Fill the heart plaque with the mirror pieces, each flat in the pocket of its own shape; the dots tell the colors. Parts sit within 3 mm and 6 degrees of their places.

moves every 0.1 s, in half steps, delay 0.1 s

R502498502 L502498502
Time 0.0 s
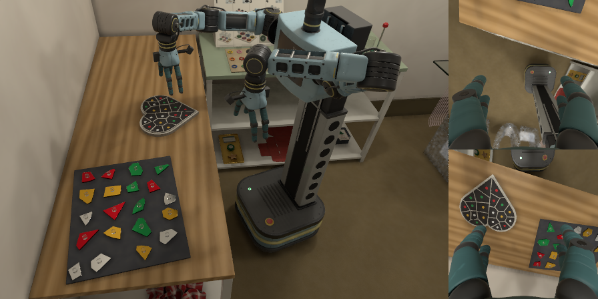C545 R456678518500600500540500408112t519434631i519566631m481566631r481434631e487648583 L526673454500600500460500592112t519566631i519434631m481434631r481566631e600612436

B502501503
B508505512
B516511523
B524517535
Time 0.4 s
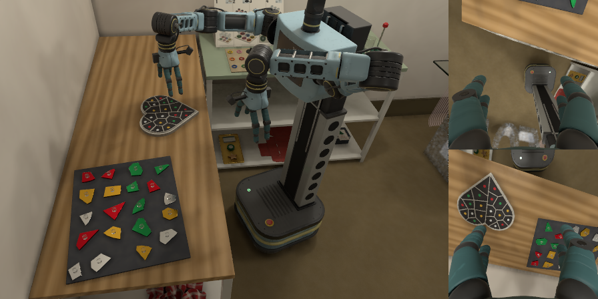C545 R455678511500600500543500410112t519434631i519566631m481566631r481434631e484647576 L527672449500600500457500590112t519566631i519434631m481434631r481566631e602612432

B531522546
B537527555
B542531562
B546534568
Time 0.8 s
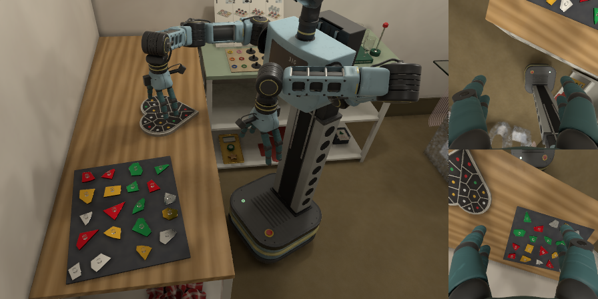C545 R453679477500600500555500417112t519434631i519566631m481566631r481434631e475647552 L533673426500600500445500583112t519566631i519434631m481434631r481566631e608612423

B549536573
L504500500 B550538576
B551539577
B550538575
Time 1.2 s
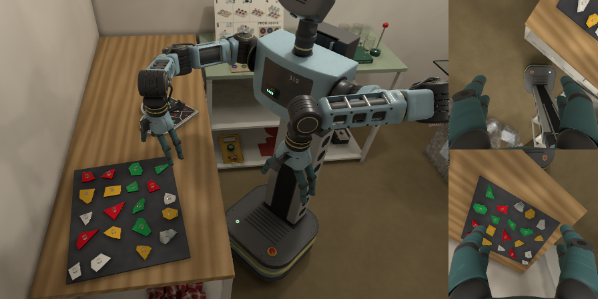C545 R463678417500600500574500433112t519434631i519566631m481566631r481434631e466647489 L554673387500600500426500567112t519566631i519434631m481434631r481566631e629612402

B548536572
B544533567
R502498508 B540529560
B535525552
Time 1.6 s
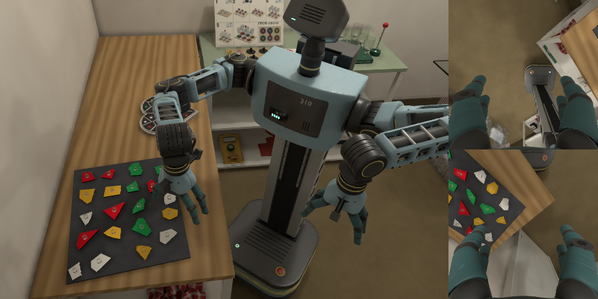C545 R480678375500600501585500448112t519434631i519566631m481566631r481434631e468647453 L575673363500600500415500552112t519566631i519434631m481434631r481566631e644612392

B529521543
B522515532
B514509520
B506504509
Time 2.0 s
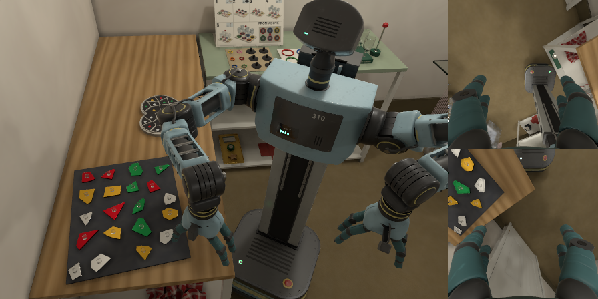C545 R496679349500600501591501459112t519434631i519566631m481566631r481434631e475648420 L591673349500600500409499541112t519566631i519434631m481434631r481566631e658612386

hold
hold
hold
hold
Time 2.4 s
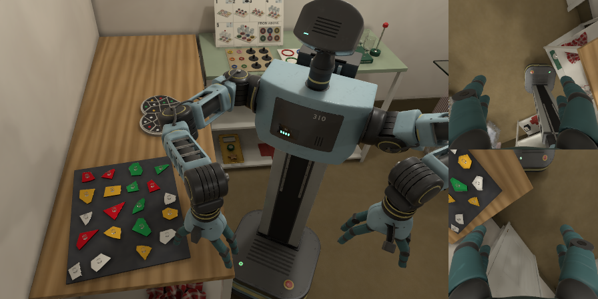C545 R496678350500600500591500459112t519434631i519566631m481566631r481434631e475648419 L591672350500600500409500541112t519566631i519434631m481434631r481566631e658612386

hold
hold
hold
hold
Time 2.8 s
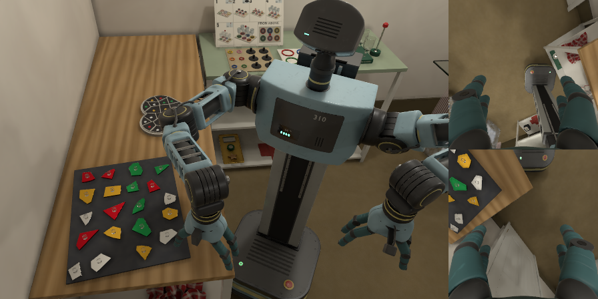C545 R496678349500600500591500459112t519434631i519566631m481566631r481434631e475648419 L591673349500600500409500541112t519566631i519434631m481434631r481566631e658612386

hold
hold
L500500502
R500508504e502510498 L500508502e496508498
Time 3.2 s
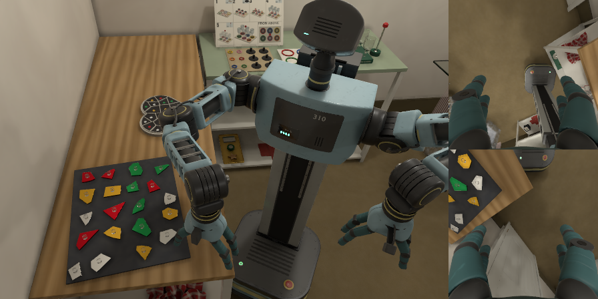C545 R496678349500600500591500459112t519434631i519566631m481566631r481434631e475648419 L591673349500600500409500541112t519566631i519434631m481434631r481566631e658612386

R500522504e502524498 L500522504e498524498
R500538504e502538498 L500536504e498538498
R500542502e502542498 L500540502e498544498
R500532502e502534498 L500534502e496536498
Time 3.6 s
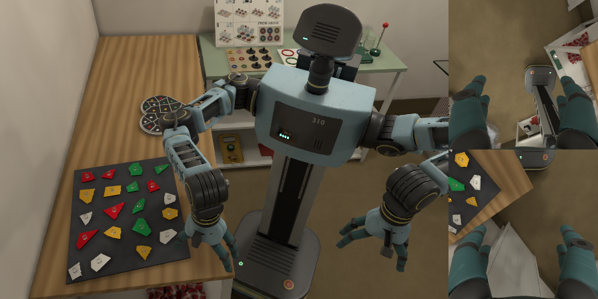C545 R496683350500600500591500459112t519434631i519566631m481566631r481434631e475651419 L591677350500600500409500541112t519566631i519434631m481434631r481566631e658615386

hold
R500504504
hold
hold
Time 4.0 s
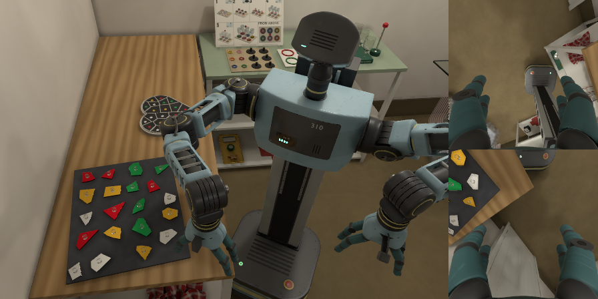C545 R496686350500600500591500459112t519434631i519566631m481566631r481434631e475655419 L591680350500600500409500541112t519566631i519434631m481434631r481566631e658620386

hold
hold
R494500504
R476502507498500502500
R447504513496500506500
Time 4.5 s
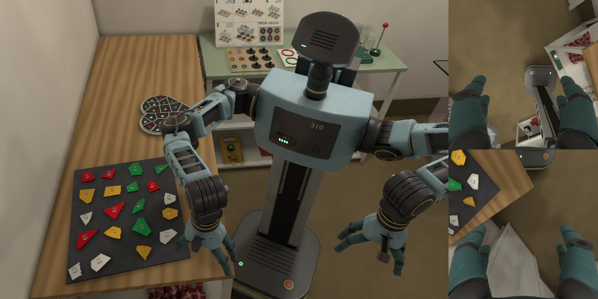C545 R496686350500600500591500459112t519434631i519566631m481566631r481434631e475655419 L591680349500600500409500541112t519566631i519434631m481434631r481566631e658620386

R413508523493500510500e452498541
R380514536491500514500e435492559
R353522552491502516500e422490582
R336530575495502518500e419492598
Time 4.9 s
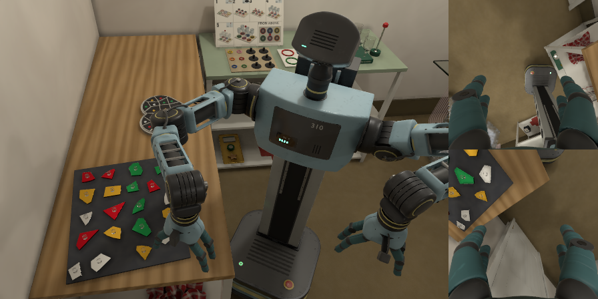C545 R480688353494600496591504459112t519434631i519566631m481566631r481434631e468655426 L591680349500600500409500541112t519566631i519434631m481434631r481566631e658620386

R327540599497500516500e417498622
R327552625499498514500e422504640
R340564646502498508500e434508655
R361576663504498504500e451510664
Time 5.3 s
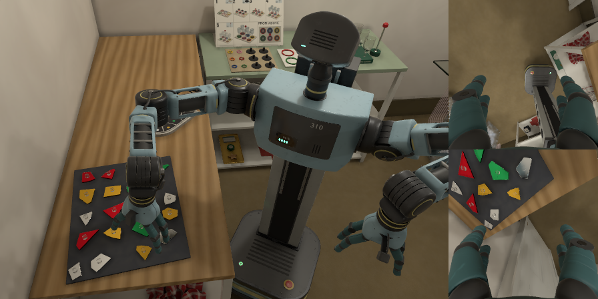C545 R446697374484598493591512459112t519434631i519566631m481566631r481434631e450655453 L591680350500600500409500541112t519566631i519434631m481434631r481566631e659620386

R391584672506498498500e469516663
R423588672504498492500e488524660
R455586664505498488500e502528648
R482582647503498484500
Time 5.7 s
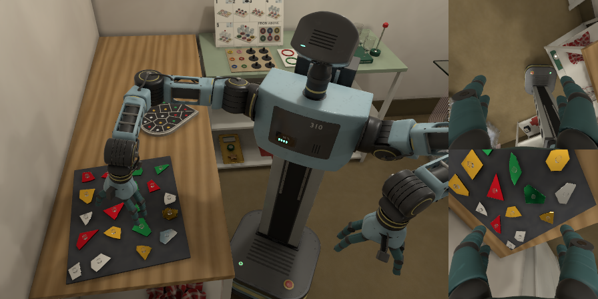C545 R430712403487599495592510461112t519434631i519566631m481566631r481434631e447658482 L591680350500600500409500541112t519566631i519434631m481434631r481566631e658620386

R502572622501498484500
R513558597499498486500
R516542569497498488500
R514524543
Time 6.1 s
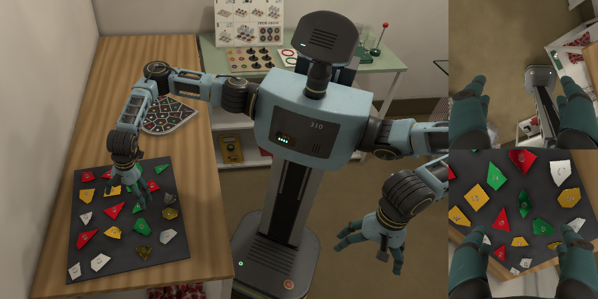C545 R431724421495600494593502463112t519434631i519566631m481566631r481434631e451662499 L591680350500600500409500541112t519566631i519434631m481434631r481566631e658620386

R509512521
hold
hold
hold
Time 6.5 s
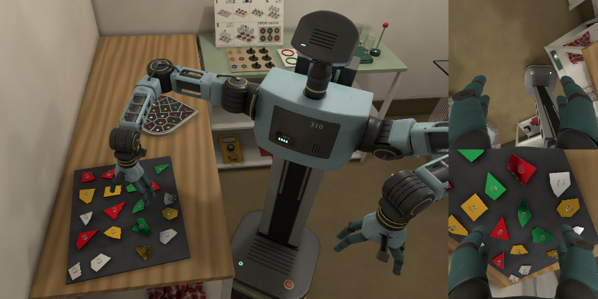C545 R432725424497600493593500463112t519434631i519566631m481566631r481434631e451663502 L591680350500600500409500541112t519566631i519434631m481434631r481566631e658620386

hold
hold
R502498502
R504496502
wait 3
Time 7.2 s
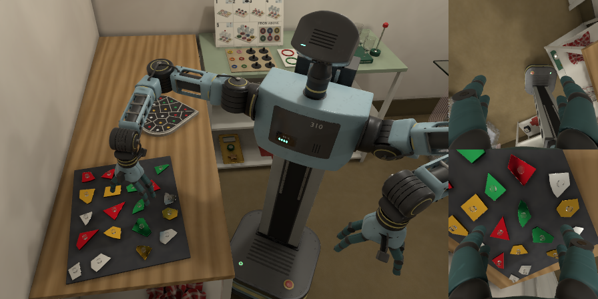C545 R433725424497600494593500463112t519434631i519566631m481566631r481434631e452663502 L591680350500600500409500541112t519566631i519434631m481434631r481566631e658620386

Rt500506500i500494500m500494500r500506500
R502500502t500512500i500488500m500488500r500512500
R502504502t500512500
R502510502t500511500i500489500m500489500r500511500
R502516500t500511500i500489500m500489500r500511500
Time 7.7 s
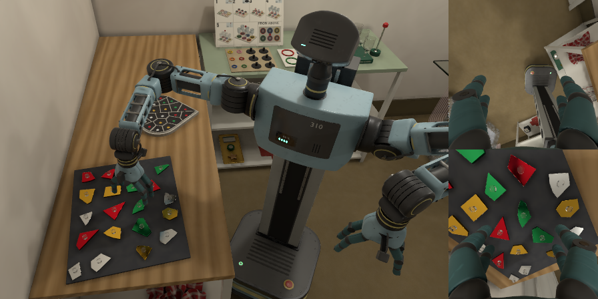C545 R433725424497600493593500463095t519445631i519556632m481556632r481444632e452663502 L591680350500600500409500541112t519566631i519434631m481434631r481566631e658620386

R502522500t500511500i500489500m500489500r500511500
R502524500t500511500i500489500m500489500r500511500
R502526500t500511500i500489500m500489500r500511500
R502526500t500511500i500489500m500489500r500511500
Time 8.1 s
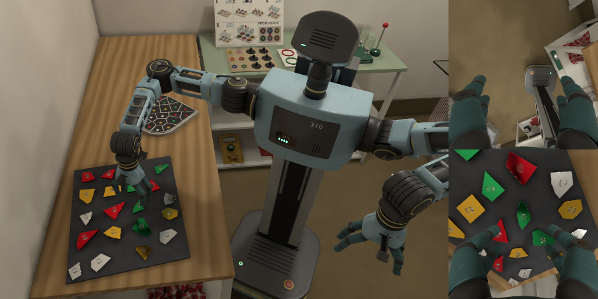C545 R433729424497600494593500463067t519460631i519543632m481543632r481457632e451663501 L591680350500600500409500541112t519566631i519434631m481434631r481566631e658620386

R502526500t500510500i500489500m500489500r500511500
R502528500t500505500i500495500m500495500r500505500
R502528500t500503499i500495499m500495499r500505499
R502526500t500504499i500495499m500495499r500505499
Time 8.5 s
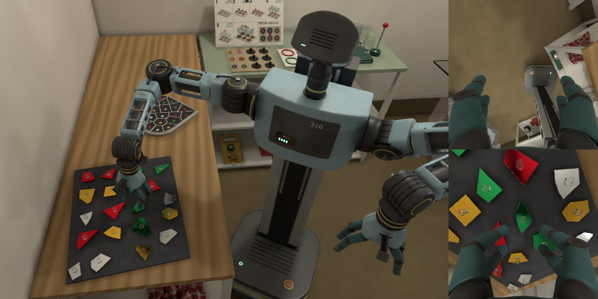C545 R433734424497600494593500463047t519470632i519533632m481533632r481467632e451663500 L591680350500600500409500541112t519566631i519434631m481434631r481566631e658620386

R502524500t500508498i500488497m500488497r500512497
R502520500t500502500i500496500m500496500r500504500
R502516500t500498501i500501501m500501501r500499501
Rt500496501i500504501m500504501r500496501
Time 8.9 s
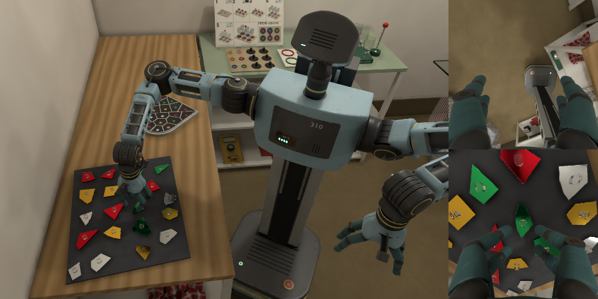C545 R433738424497600494593500463033t519476630i519525630m481525630r481475630e450663499 L591680350500600500409500541112t519566631i519434631m481434631r481566631e658620386

R502504502
hold
R502500502
hold
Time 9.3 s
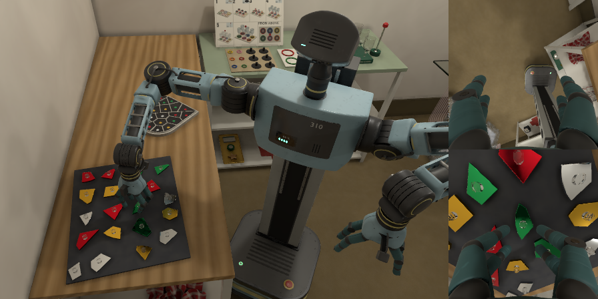C545 R433740424497600493593500463040t519472631i519529631m481529631r481471631e450663499 L591680350500600500409500541112t519566631i519434631m481434631r481566631e658620386

hold
R502516500t500512500i500488500m500488500r500512500
R502530500
R502530500t500512500i500488500m500488500r500512500
R500518500i500489500m500489500r500511500
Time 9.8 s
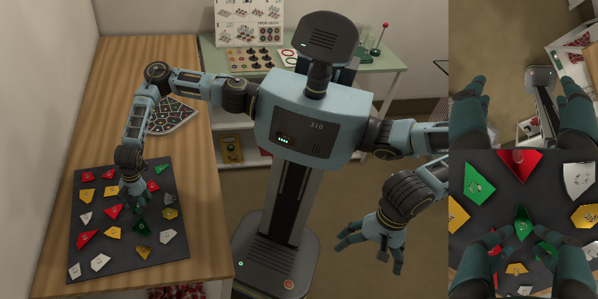C545 R433742424497600494593500463025t519480631i519521631m481521631r481479631e450664498 L591680350500600500409500541112t519566631i519434631m481434631r481566631e658620386

Rt500505500i500495500m500495500r500505500
Rt500505500i500495500m500495500r500505500
R502502502t500505498i500494498m500495498r500505498
Rt500509495i500487494m500488494r500512494
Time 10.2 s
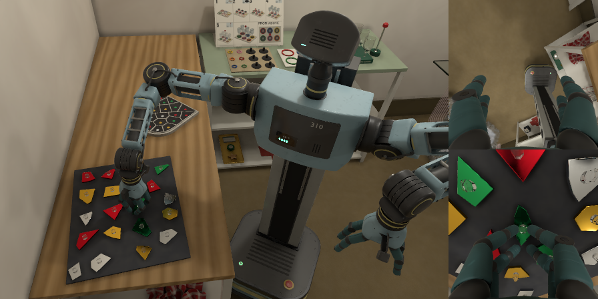C545 R433744423497600494593500463012t519486632i519514631m481512631r481488631e450664497 L591680350500600500409500541112t519566631i519434631m481434631r481566631e658620386

Rt500513494i500481491m500484492r500516492
hold
hold
R502494502t500512495i500482492
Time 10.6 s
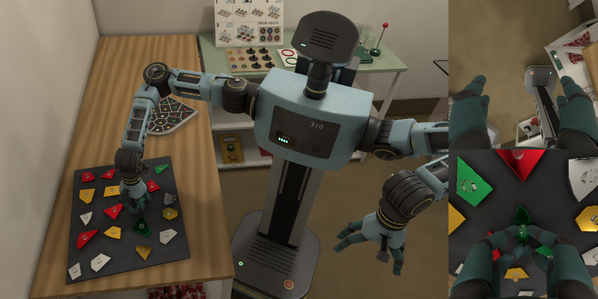C545 R433745423497600494593500463009t519487630i519512630m481506628r481494628e450664497 L591680350500600500409500541112t519566631i519434631m481434631r481566631e658620386

R502486502
R502466506t500510496i500484493m500491496r500508496
R501450514t500506498i500490496m500497499r500503499
R498448536500496500500t500505499i500492498m500499500r500501500
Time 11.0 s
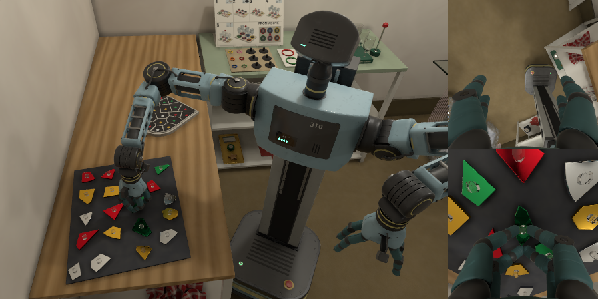C545 R433741424497600493593500463009t519487630i519512630m481506628r481494628e450664498 L591680350500600500409500541112t519566631i519434631m481434631r481566631e658620386

R495458562500494500500t500507498i500490496m500497499r500503499
R489470598500490498500t500508497i500488495m500494497r500506497e546506585
R485478625500488498500t500509496i500485493m500492496r500508496
R484486645500486500500t500511495i500484492m500491495r500509495
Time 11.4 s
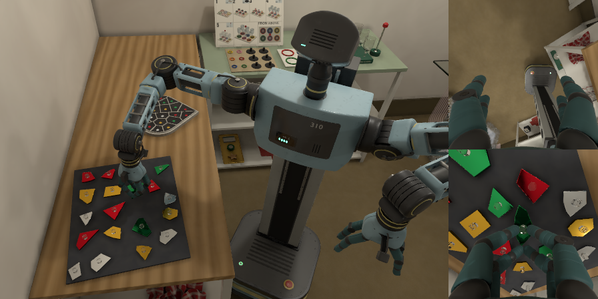C545 R431734439498600493595500467009t519488631i519513631m481506628r481494628e458664513 L591680350500600500409500541112t519566631i519434631m481434631r481566631e658620386

R486490657502484500500t500512495i500482492m500489495r500511495
R485494661502484500500i500481491m500489494r500511494e593498593
R483494663502484500500e594498579
R483496663502484500500e595502567
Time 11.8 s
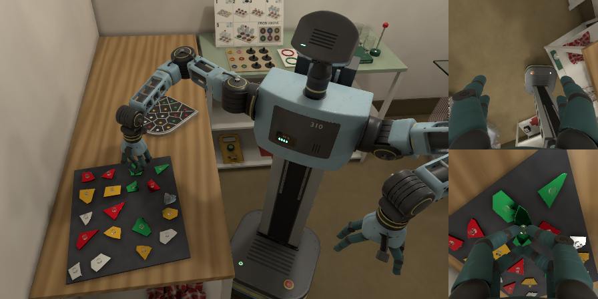C545 R428733466498600492597500476008t519488630i519512631m481506628r481494628e474664530 L591680350500600500409500541112t519566631i519434631m481434631r481566631e658620386

R483496663502482500500e589500555
R483498665502482500500e580496542
R483500665502484500500e572496534
R483498665502484500500e561494525
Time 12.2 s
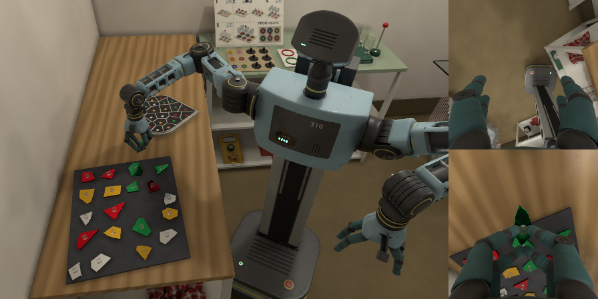C545 R425732490499600492599500485008t519488630i519512631m481506628r481494628e485664537 L591680350500600500409500541112t519566631i519434631m481434631r481566631e658620386

R483498663502484500500e543496516
R483498663502484500500e535498512
R483500665502484500500e522500507
R483500665502484500500e506506502 Le500498500
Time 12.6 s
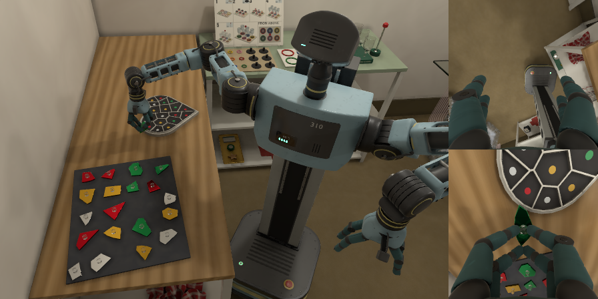C545 R422732522500600492600499496008t519488630i519512631m481506628r481494628e495664541 L591680350500600500409500541112t519566631i519434631m481434631r481566631e658620386

R481500665502484502500e492506498
R482506659502484502500e478510491
R484514651502484502500e461516486
R487520628504486500500e457518480
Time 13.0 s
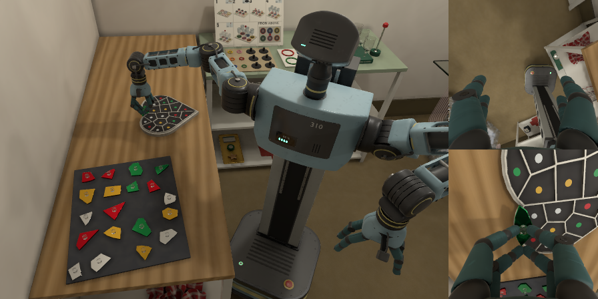C545 R418733550501600491600499506008t519488630i519512631m481506628r481494628e492666540 L591680350500600500409500541112t519566631i519434631m481434631r481566631e658619386

R491524602504490500500
R493522566
R496520538504496502500
R497516516
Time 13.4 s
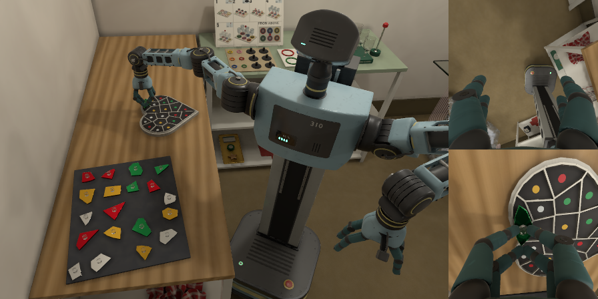C545 R417738564502600492599499511008t519488630i519512631m481506628r481494628e485669537 L591680350500600500409500541112t519566631i519434631m481434631r481566631e658619386

R500510506
Rt500508497i500487494m500494497r500506497
Rt500505499i500492497m500499500r500501500
hold
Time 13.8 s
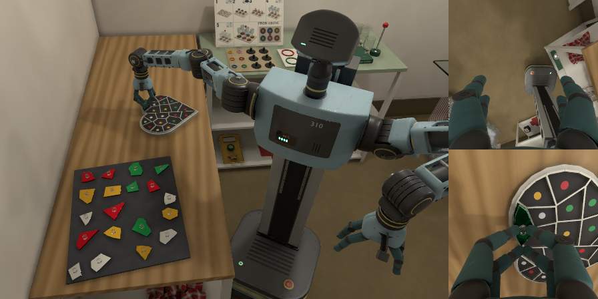C545 R417739564501600493599500511009t519487631i519513631m481506628r481494628e484670536 L591680350500600500409500541112t519566631i519434631m481434631r481566631e658619386

hold
hold
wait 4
R500504500
R498508498
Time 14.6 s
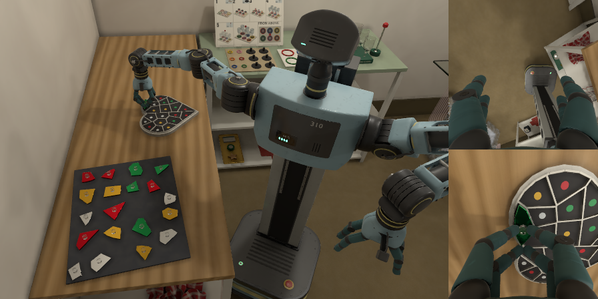C545 R417739564501600493599500511009t519487631i519513631m481507629r481493629e484670536 L591680350500600500409500541112t519566631i519434631m481434631r481566631e658619386

R498512498
R500512498
R502512500
R502510500
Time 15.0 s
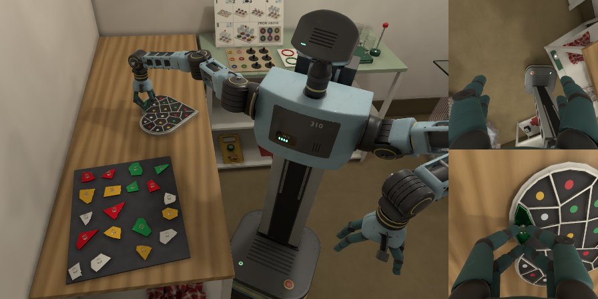C545 R416742564501600493599500511009t519487631i519513631m481507629r481493629e483671536 L591680350500600500409500541112t519566631i519434631m481434631r481566631e658619386

Rt500507497i500491497m500497499r500503499
Rt500506498i500491497m500498499r500502499
Rt500507497i500489496m500496498r500504498
R502502500t500508497i500487495m500494497r500506497
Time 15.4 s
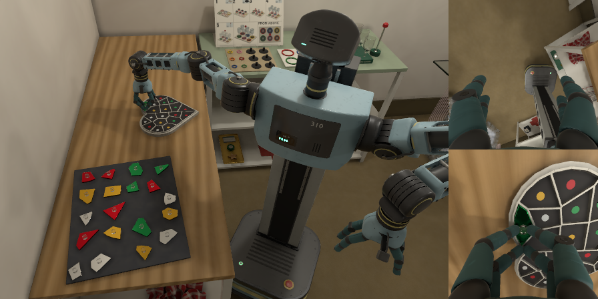C545 R416742564501600493599500511009t519488631i519513631m481506629r481493629e483671535 L591680350500600500409500541112t519566631i519434631m481434631r481566631e658619386

Rt500509496i500485493m500492496r500508496
Rt500510496i500483493m500491496r500509496
Rt500505498i500491497m500495498r500505498
R502498500t500500501i500501500m500501500r500499500
R502496500t500498500i500503500m500503500r500497500
R502492500t500496500i500505500m500505500r500495500
R502486500t500489499i500510500m500512501r500488501
R502478500t500485500i500513500m500518502r500483502
R502472496t500489500m500516502r500484502
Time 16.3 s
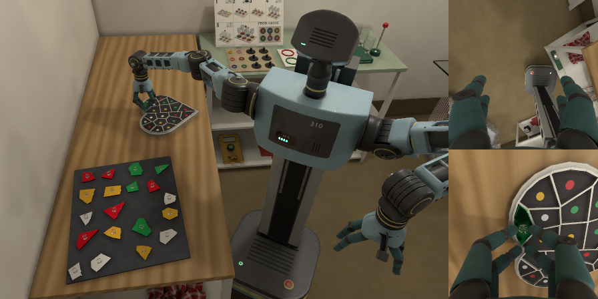C545 R416741564501600493599500511024t519480631i519520631m481514629r481486629e484670536 L591680350500600500409500541112t519566631i519434631m481434631r481566631e658619386

R500466492500496500500
R497466476498486500500m500506501r500494501
R494470454498470500500
R490478421496450500500
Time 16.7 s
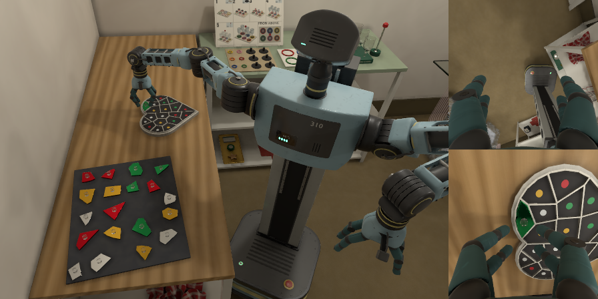C545 R416736563501600493599500514040t519472631i519528631m481527631r481473631e485668537 L591680350500600500409500541112t519566631i519434631m481434631r481566631e658619386

R486484389496430498500r500499500e502494502
R481488365494412498500e488498495
R478490351494402496500e473498487
R474492344494398496500e457496478
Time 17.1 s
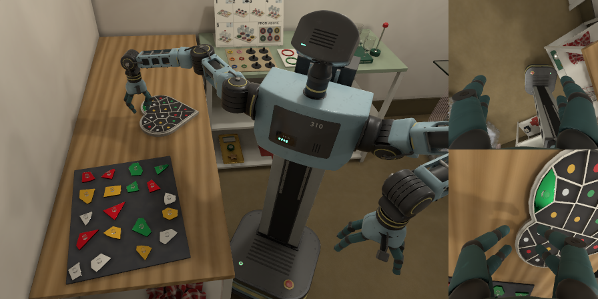C545 R413733543505600493583500556041t519472631i519529631m481528631r481472631e484666537 L591680350500600500409500541112t519566631i519434631m481434631r481566631e658620386

R472494342494396494500e444498467
R470496344496396494500e436498459
R468496344496396494500e429498448
R468496346496396494500e425498438
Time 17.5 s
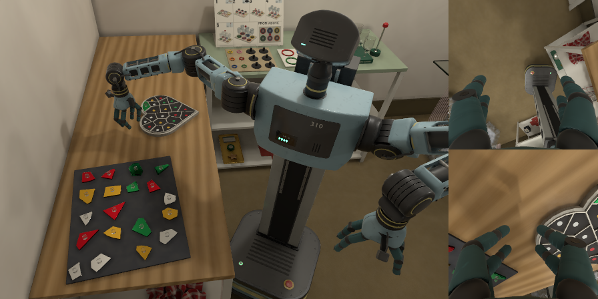C545 R408732519512599496542499591041t519472631i519529631m481528631r481472631e477665532 L591680350500600500409500541112t519566631i519434631m481434631r481566631e658619386

R466496346496398494500e422498426
R462496348498398496500
R460498346500398496500
R458496346500396496500
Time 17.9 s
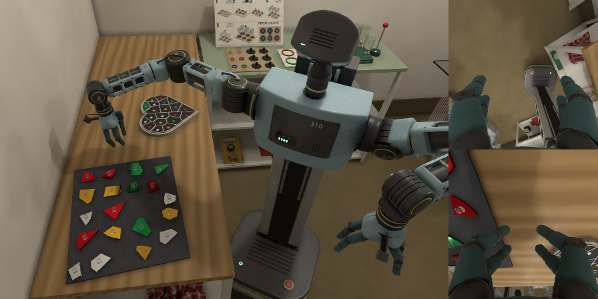C545 R401732489516599505473500596041t519472631i519529631m481528631r481472631e459664515 L591680350500600500409500541112t519566631i519434631m481434631r481566631e658619386

R456496343502396496500
R456506345502398496500
R456520347502402498500
R461532364502412500500
